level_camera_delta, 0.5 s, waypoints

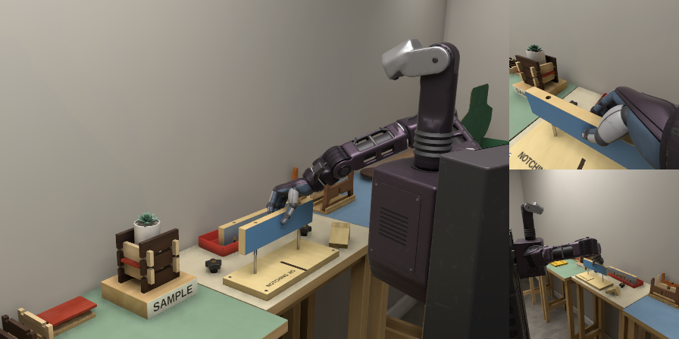R 58 511 1353, -34 83 -43, -84 -7 54, 15, tips 12 22 105, 17 49 105, 3 49 105, -11 46 102, -23 47 91. Base. Camera 641, 0 28 96, 100 -1 0

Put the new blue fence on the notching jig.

R500521500500500500486t500514497i500493498m500498499r501497499l500500500 B500500500
